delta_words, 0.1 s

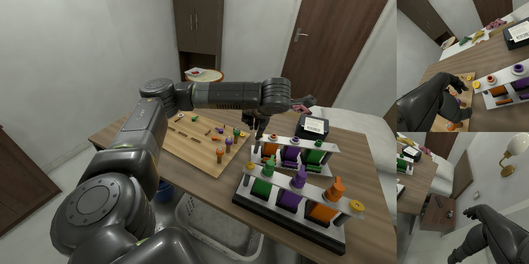R 483 207 -149, 0 100 0, 81 0 59, 96, tips 15 -12 123, 21 106 124, 4 106 125, -13 107 122, -28 104 102. L 199 382 476, 0 100 1, -3 1 -100, 41, tips 15 -18 125, 24 -75 126, 6 -75 125, -10 -40 66, -21 -39 60. Base. Head 54 37. Camera 1397, -2 62 78, 100 3 0

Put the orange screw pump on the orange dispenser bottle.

R right 0t500500500 L left 53 down 12 near 3 tipnear 1 cw 1 tipleft 1 close 1t500500500i500500500m500500500r500500500l500500500 B500500500
